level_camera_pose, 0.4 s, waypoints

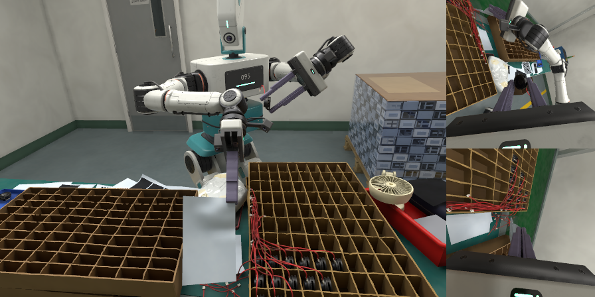R -2 358 534, -7 60 -80, -5 -80 -60, 2. L 122 241 854, -83 54 -14, -56 -81 18, 35. Camera 554, -2 41 91, 100 6 0
R499590383493560420495420440002 L531560464417554486444419518035

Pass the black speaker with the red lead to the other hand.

R500605386493562422494421438005 L531560464417554486444419518030
